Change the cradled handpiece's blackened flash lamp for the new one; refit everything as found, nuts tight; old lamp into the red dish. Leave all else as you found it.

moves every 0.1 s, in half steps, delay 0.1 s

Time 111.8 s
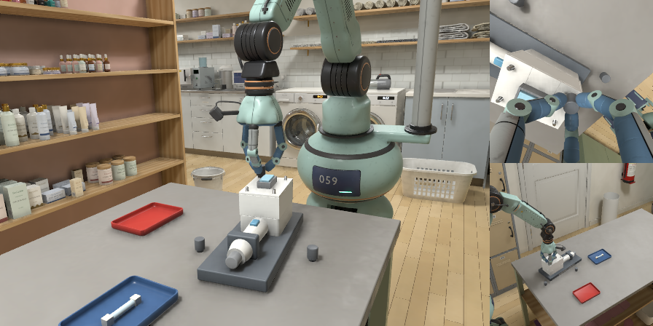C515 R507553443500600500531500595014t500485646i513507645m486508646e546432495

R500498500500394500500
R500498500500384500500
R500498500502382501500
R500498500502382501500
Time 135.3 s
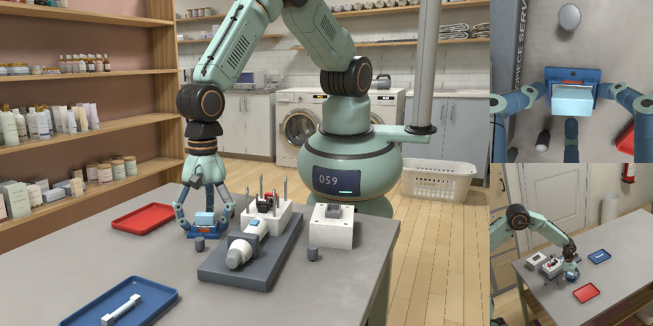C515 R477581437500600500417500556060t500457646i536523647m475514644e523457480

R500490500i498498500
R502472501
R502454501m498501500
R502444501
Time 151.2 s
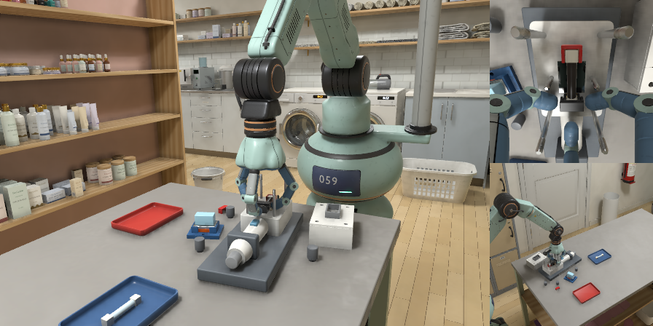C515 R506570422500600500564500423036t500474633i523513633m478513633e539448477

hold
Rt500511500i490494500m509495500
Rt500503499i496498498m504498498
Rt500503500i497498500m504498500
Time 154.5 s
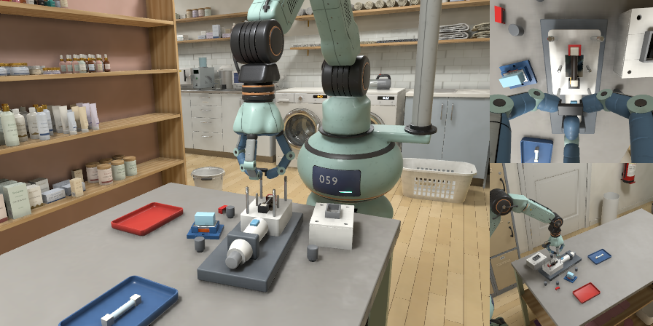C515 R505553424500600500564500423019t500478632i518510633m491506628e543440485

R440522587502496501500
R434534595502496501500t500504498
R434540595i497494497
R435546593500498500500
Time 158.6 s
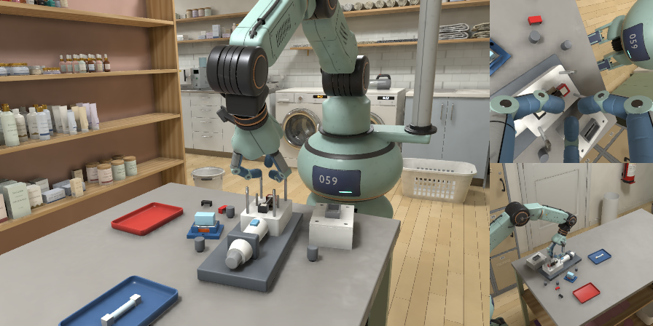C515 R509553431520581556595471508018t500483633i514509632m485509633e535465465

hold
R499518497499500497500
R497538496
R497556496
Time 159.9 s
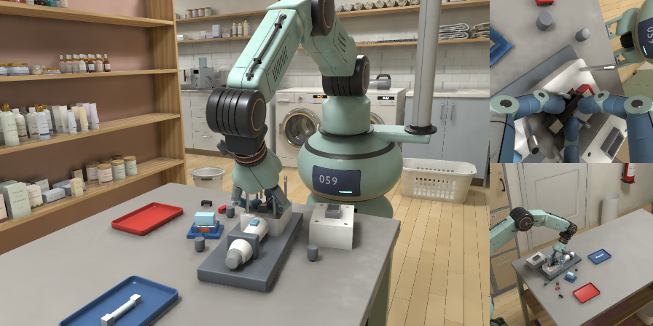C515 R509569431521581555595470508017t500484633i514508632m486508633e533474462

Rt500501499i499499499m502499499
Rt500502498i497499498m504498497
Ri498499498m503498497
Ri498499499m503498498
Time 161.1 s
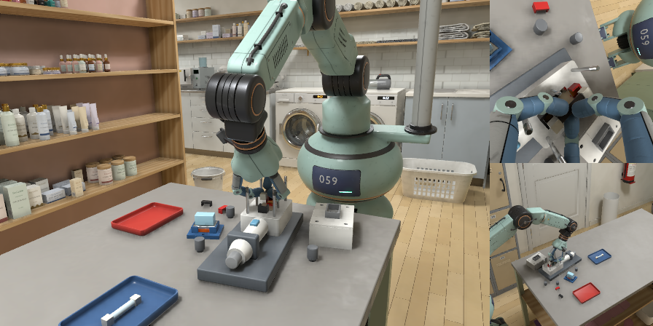C515 R509561431521581555595470508007t500488632i508505631m489507632e534470463

R473456509494538530500
R449480518490564544500
R429500523486586556500
R422512529482596556500
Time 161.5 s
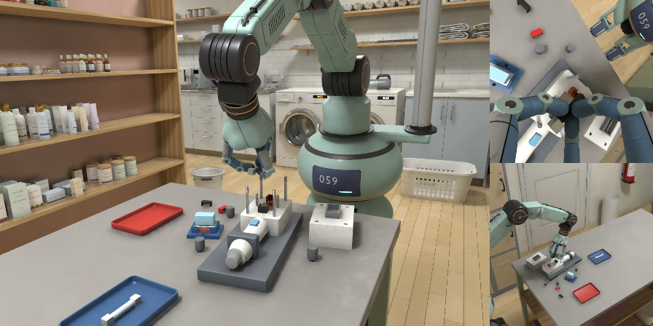C515 R503552432517587546598491481007t500488632i508505631m489507632e534459471

R422518529477600551500
R422522527475604546500m502497498
R422524527473604538500t500502499i499499500m503496498
R422526527469606532500
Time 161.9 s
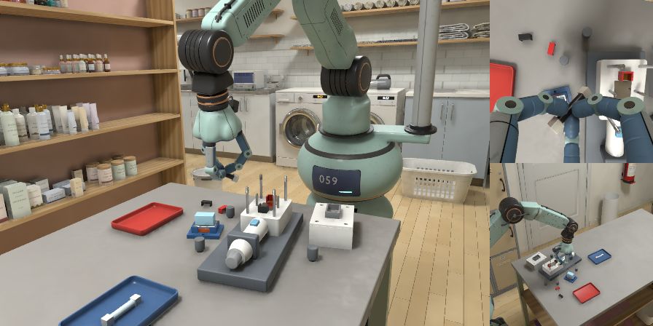C515 R485556438506597522556515418007t500488632i508505631m489507632e531450481

R422528527465606525500
R425528526460608518500
R425530526457608510500
R422532527456606503500
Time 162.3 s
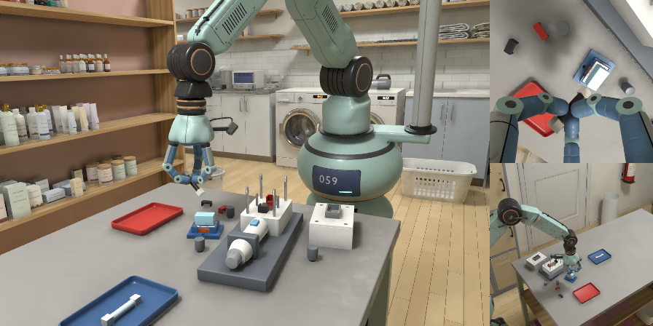C515 R468562443494600496477494403006t500487632i508504631m490507633e526447489

R425534526453604497500
R428534525451598492500
R432534525449592486500
R444536519454578484500
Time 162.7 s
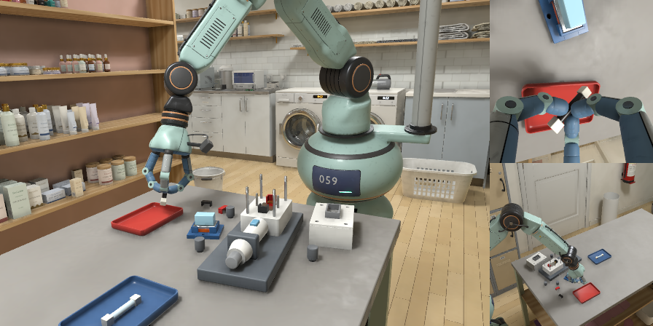C515 R451569447482594471416470454006t500487632i508504631m490507633e518449495

R458534513462560486500
R478520505476536490500
R492506503
Rt500502499i501501500m501497498
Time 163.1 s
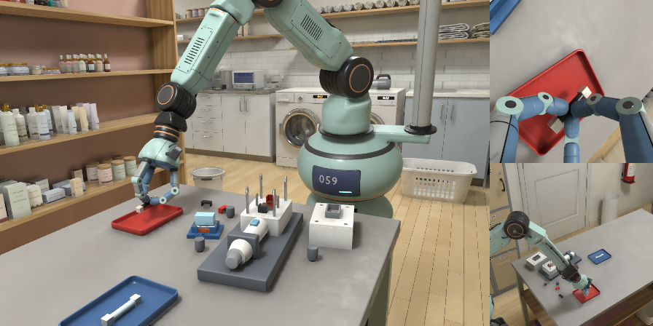C515 R442575450475586456403475505006t500487632i508504631m490507633e510455499

R501500498
hold
hold
R501500498
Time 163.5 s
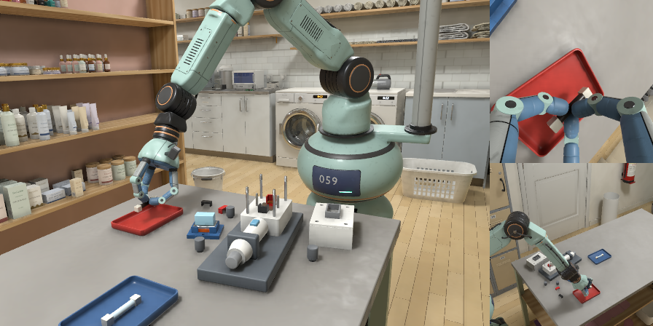C515 R442575450475586456403475506007t500487633i508505631m489506632e510455499

R502500496
hold
hold
hold
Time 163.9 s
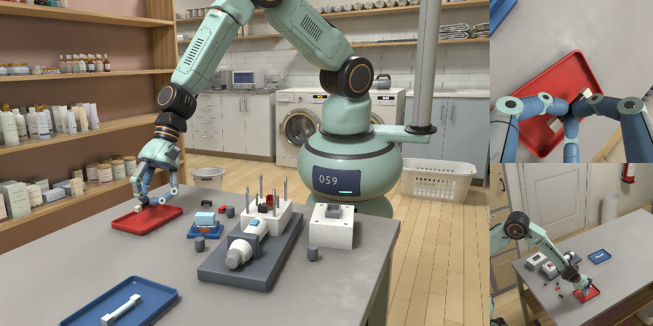C515 R442575450475586456403475506007t500487633i509505631m489506632e510455498

R502520501
R502540501
R500542500
R500530500
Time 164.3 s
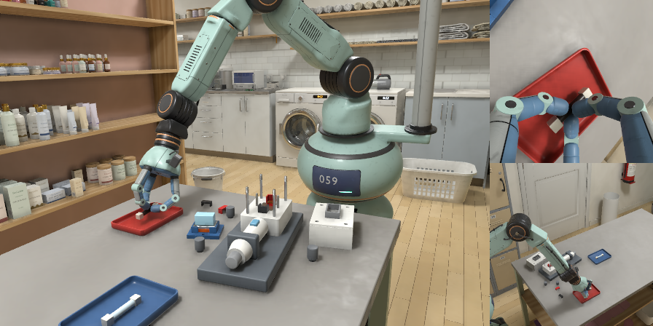C515 R442581450475586456403475506007t500487633i509505631m489506632e509457498

R499518502
hold
hold
hold
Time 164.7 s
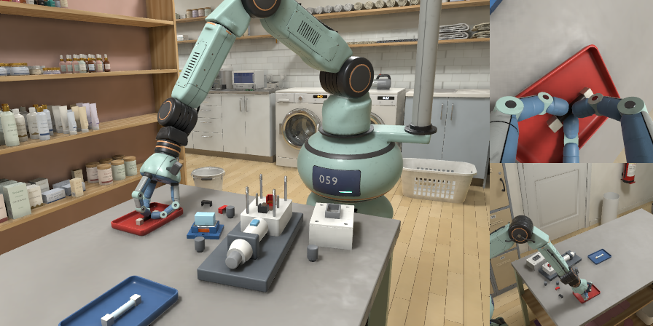C515 R442584450475586456403474506007t500487633i509505630m489506632e507460497

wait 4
Rt500501499m501499499
Rt500501500m501500500
Rt500498500i502501500m498501500
Rt500496500i503502500m497502500
Rm497501500
hold
hold
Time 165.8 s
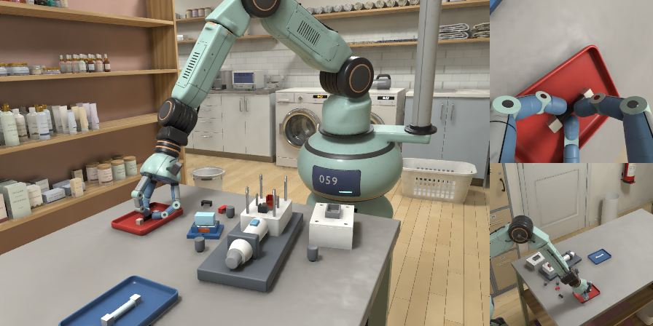C515 R442584450475586456403475506012t500485632i510506630m487508632e507460497

Ri501500500
R500490500
R499470502
R501458494i501501501
R502458481
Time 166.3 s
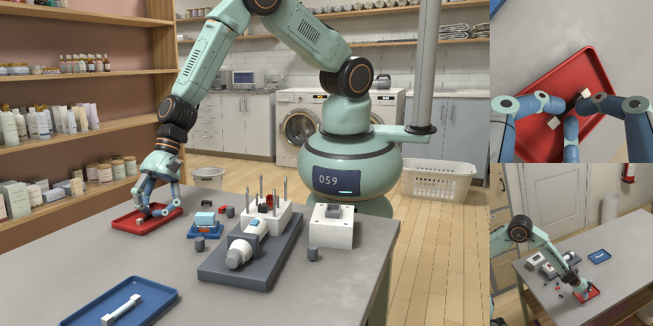C515 R442581450475586456403475506015t500484632i512507630m486508632e508458497

R505470453497500501500i502501502
R507478421
R511488394
R512492384
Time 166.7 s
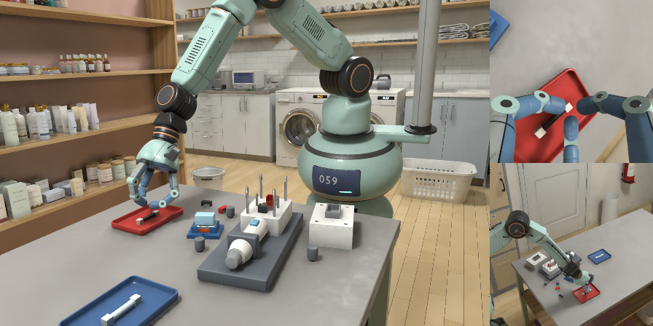C515 R443574440474585455404474506016t500484632i513508632m486508632e512456494

R515496378
R513498377497500501500
R513500377
R513500377497500501500
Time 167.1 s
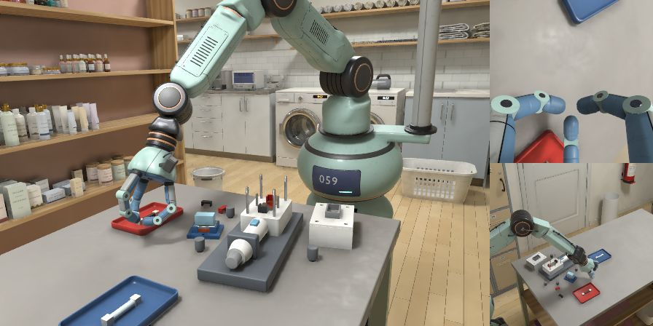C515 R446573414474585455404474506016t500484632i514508632m486508632e515463483

R513502377
R514504376497500501500
R514506380
R512504388497500501500
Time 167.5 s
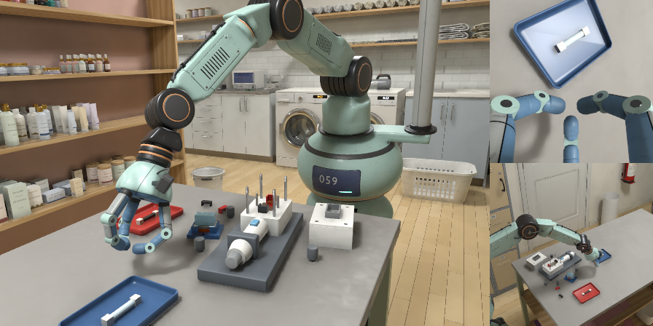C515 R449574391474585454404474506016t500484632i514508632m486508632e517477471

R510504407
R506504436497500501500
R502502463
R501500485497500501500
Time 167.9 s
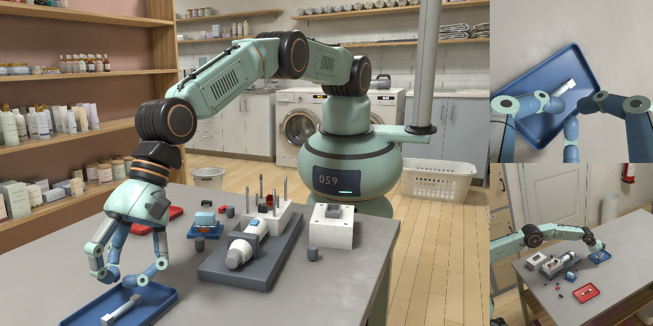C515 R452575367474585454404473506016t500484632i514508632m486508632e519498463

hold
hold
hold
R506520505
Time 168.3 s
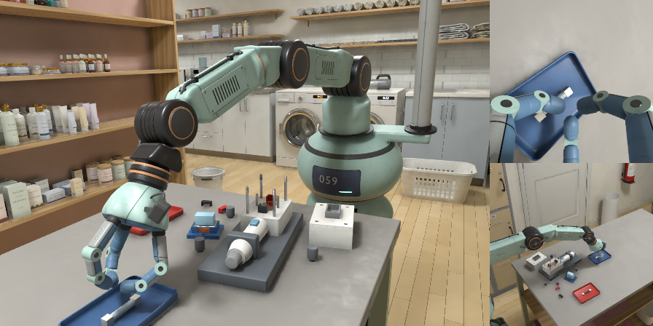C515 R452575365473584453404473506016t500484632i514508632m486508632e519501462

R512540508
R508544506
R504536502
R502522501
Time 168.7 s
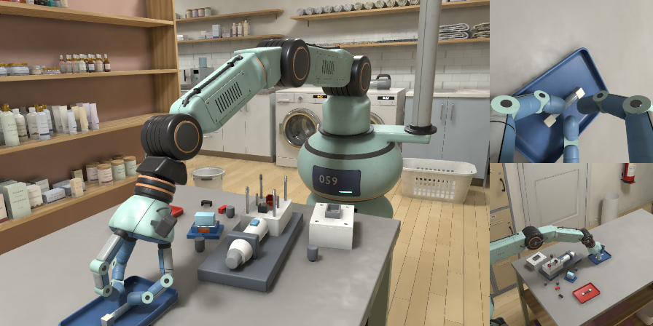C515 R453581366473584453404473506016t500484632i514508632m486508632e520501462

hold
Rm500501500
Rt500505500i496498500m504498500
hold
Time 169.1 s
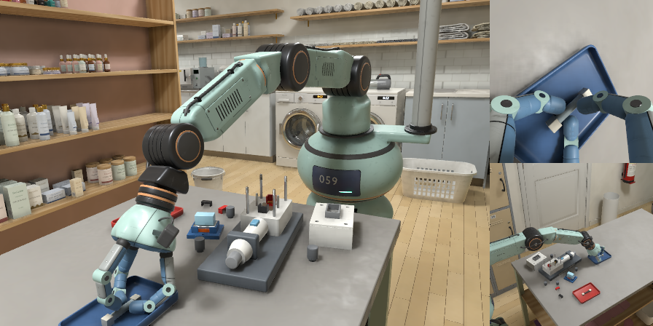C515 R454584367473584453404473506016t500484632i514508632m486508632e520502462

Rt500505500i496498500m504498500
Rt500501499i498499499m502499499
Rt500501498i497498498m503498497
Rm503497497
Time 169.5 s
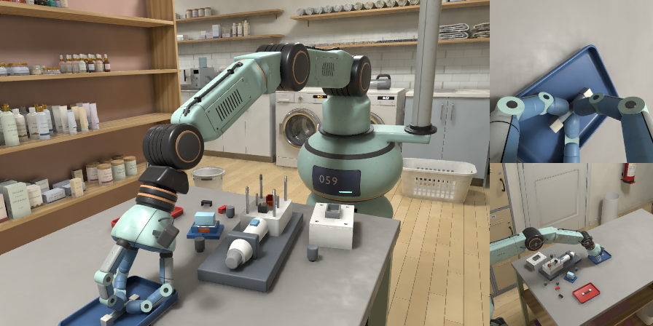C515 R454584367473584453404473506008t500488633i510506632m489507633e520502462

Rt500503498i497498498m504497497
R500492500t500504498i498499499
R500484500
R500474500t500503499i500500501m503496498
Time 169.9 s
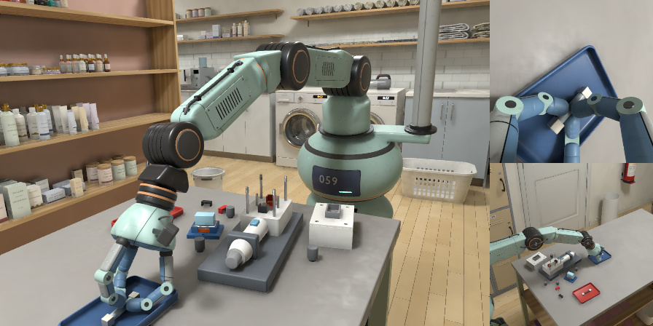C515 R454583366473584453404473506006t500488632i508504630m490507632e520502462

R500470500i501501501
R500478500
hold
Rm502496498
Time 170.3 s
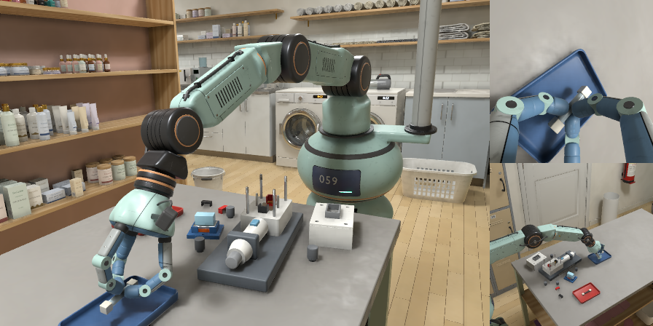C515 R454578366473584453404473506007t500488633i508505631m490507633e520498462

Ri499499499
R500496500501498503500
R503478504510486507500t500503498i498499499m503495497
R510456512523470511500
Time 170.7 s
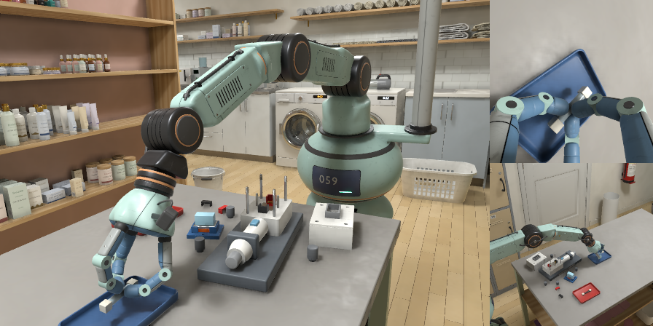C515 R454577367473584453404472504006t500488633i508505631m490507633e520497462

R528440529540444517500
R545434549556422523500t500504497
R558440564562408519500t500505497i498499499m504494496
R563452571561404512500t500505496i498498498m505494495
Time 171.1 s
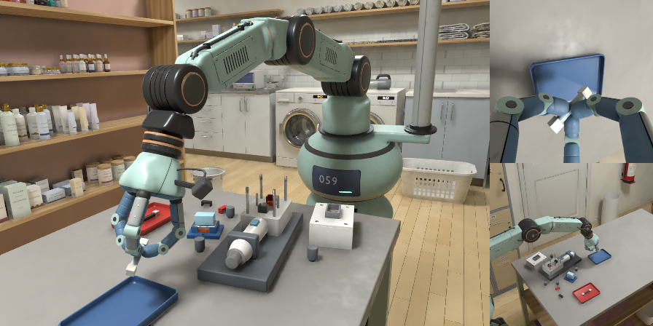C515 R461565375478593471420466451006t500488633i507504630m490507633e523489462

R566460574560402505500t500506496i497498498m506493494
R569466573559400498500i497498498m507493494
R570470576556400490500t500507495m508492493
R571474577553398482500
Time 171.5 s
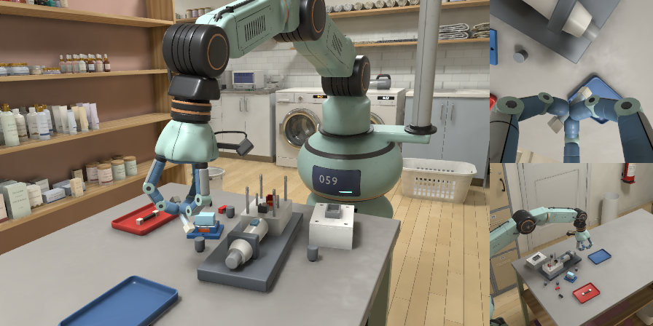C515 R475556391487599500479497402004t500488633i505503629m490507633e528476463

R571476577550400475500i499499500
R571478579549400468500m508491493
R571480579547402458500
R571484579543404452500
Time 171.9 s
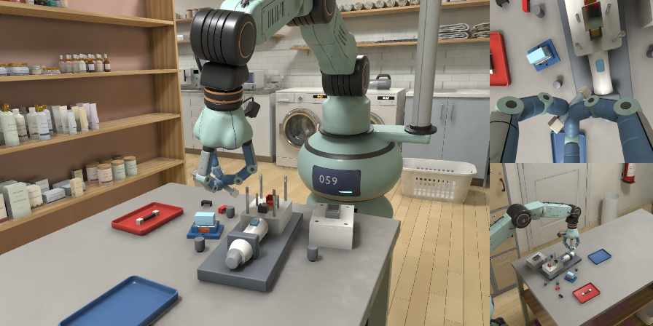C515 R490551409495596529553527420004t500488633i505503628m490506633e534468464

R571490577541408444500
R570496576540412441500t500508494i500500501m507491492
R555510560533428447500
R540524542524448456500
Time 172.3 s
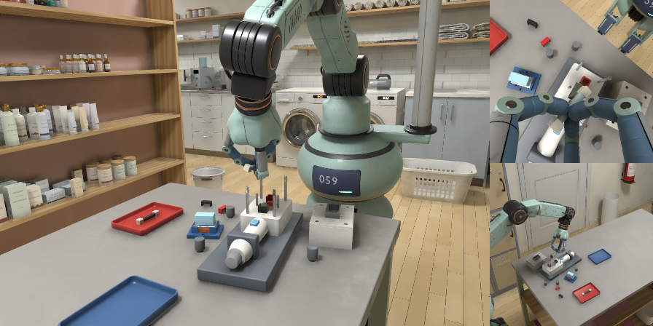C515 R505549426503584555597510479004t500488633i505503628m490506633e538464465

R520548523513472473500i501500502m507490492
R507566508506490487500t500507495i502501503m506491493
R502564501t500506495i504502504m505492494
R500550500
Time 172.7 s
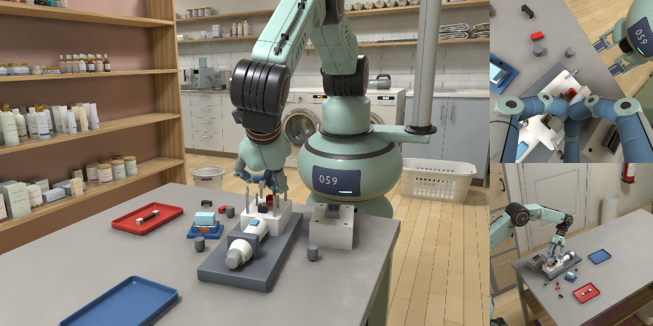C515 R509559431506577563600494498004t500488633i505503629m490506633e538469462

R500526500m505493494
Ri501501501
R500502500
Ri499500499
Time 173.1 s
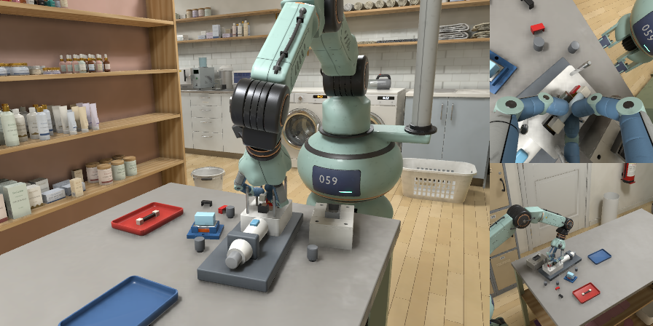C515 R509564431506578563600494498006t500488633i508505631m490506633e538473460

R500500500502500501500
R500504500506500501500
R501508498511500501500
R501508498508500502500
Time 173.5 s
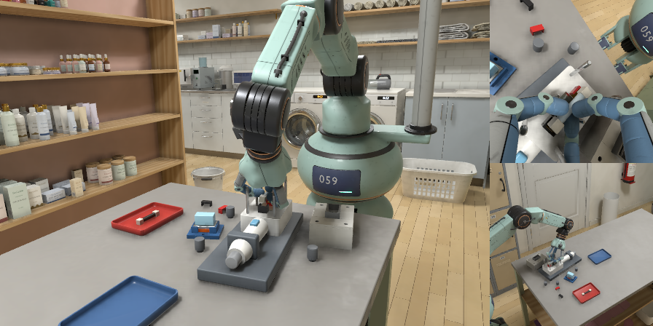C515 R509565431506576565600494497007t500488632i508505631m490506633e538474459

R501508498
R499504497
R497502496
R499502497
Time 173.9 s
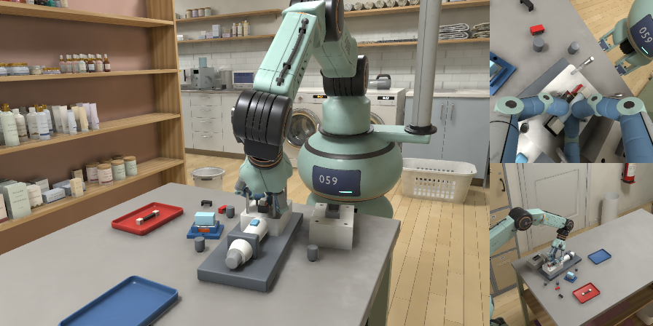C515 R509566430505574567600495497006t500488632i508505631m490506632e538477458

Ri498499500
R503502499t500507495i497498499m506492494
R504502497498500499500i496497499m507491493
R503502499496500498500t500508495i496497498
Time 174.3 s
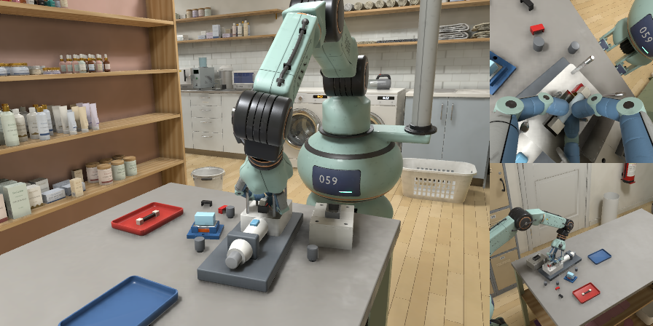C515 R509566430505574567600495498006t500488632i508505631m490506632e538478458

R499502502495500496500t500506496i500499501m505493495
R497504501494500490500
R497504501493500488500i501501501
R497504501495500488500
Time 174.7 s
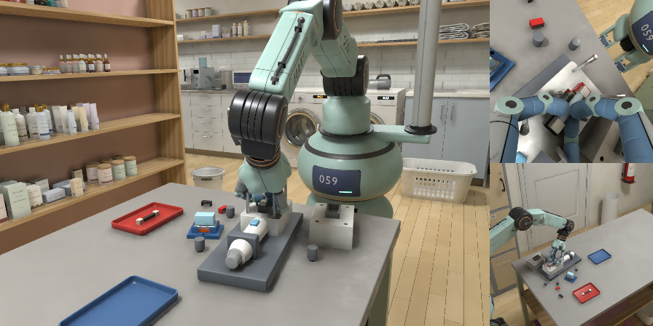C515 R510567430509576564599490498005t500488633i506503630m490506633e537477459

R497506501496500489500
R497508501497500492500
R500510500
Rt500507495i499499500m505492494
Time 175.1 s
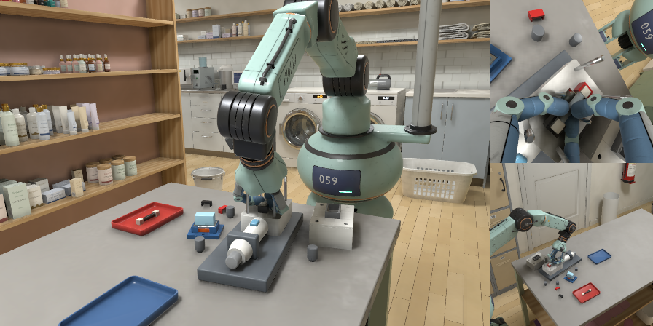C515 R509568430514577562599483498006t500488633i508504631m490507633e535477459

Rt500508494i497498499m506491493
hold
hold
R500500500500500500500
hold
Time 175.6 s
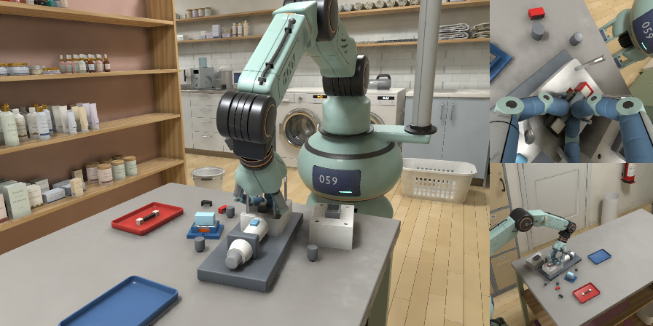C515 R509568430515578561598482498006t500488633i508504631m490507633e535477459

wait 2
R500500500500500500500
hold
Rm507490492
hold
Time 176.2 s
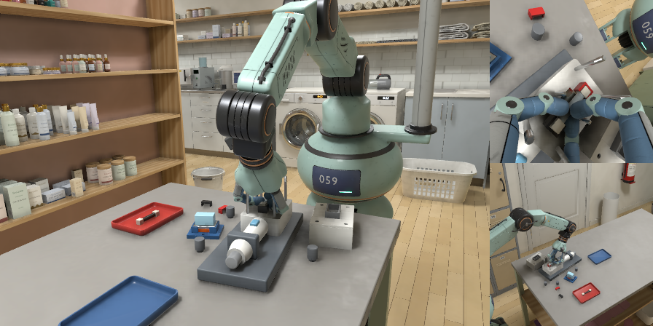C515 R509568430515578561598482498005t500488633i507504630m490506633e535477460

Rt500506496i499499500m505494495
Rt500502499i499500500m501498499
Rt500499500i501501500m499501500
Rt500496500i503502500m497502500
Rt500495500i505502500m496502500
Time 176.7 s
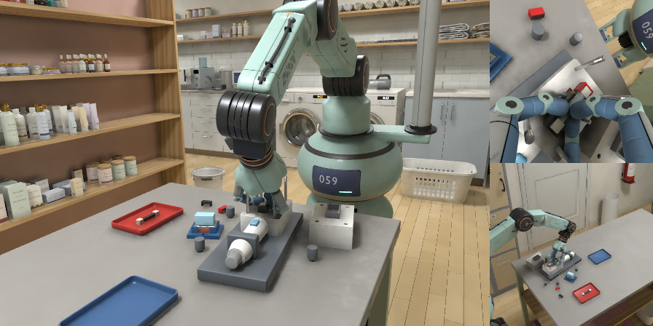C515 R509568430515578561598482498006t500487633i507504630m490507633e535477460

hold
Rt500499500
Rm496501501
hold
Rm496501501
hold
Rm496501501
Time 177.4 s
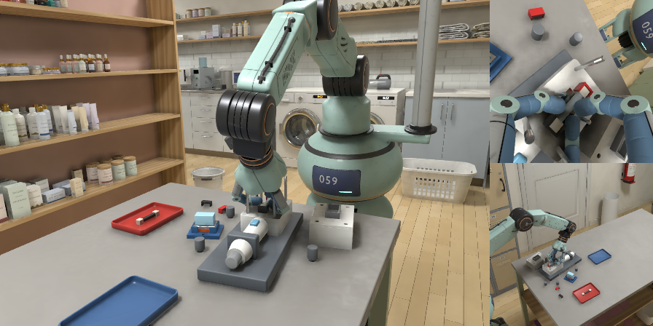C515 R509568430515578561598482498014t500484633i511506630m487509632e535476460

hold
R500498500
R500484500502500501500m496500502
R500464500
R502436501i501502501m501499500
R501418503499502502500i502502502
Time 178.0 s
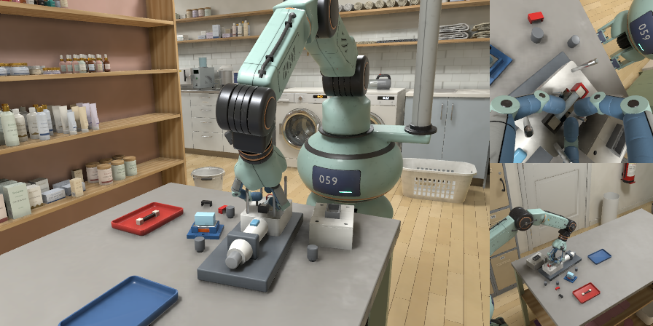C515 R509564430515578561598483498016t500484633i511506630m483509633e535474460

R496420509487508509500m503499499
R489438517473516518500i502501502
R474458534459526525500
R462476546452532526500
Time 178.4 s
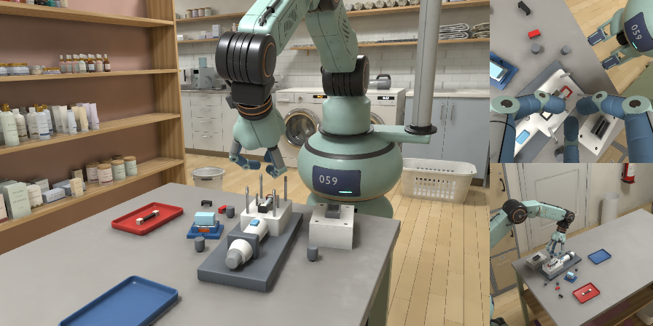C515 R508549432512585552599489494016t500484633i513507632m485508633e538458469

R463490544458528522500
R474500532471520515500
R487502514485510508500
hold
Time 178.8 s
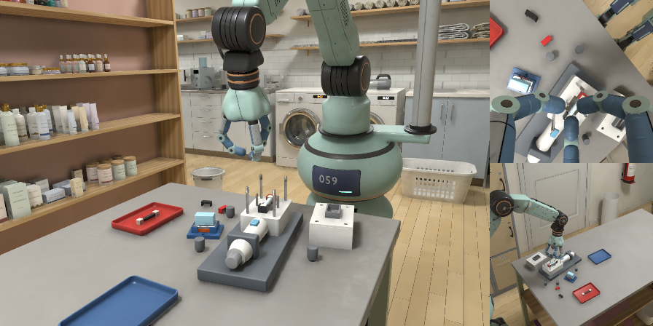C515 R501546440506597522597500475016t500484633i514508633m486508633e541440486

hold
hold
Rt500499500i501501500m499500500
Rt500491507i509505507m492505507
Rt500474514i527515516m474515516
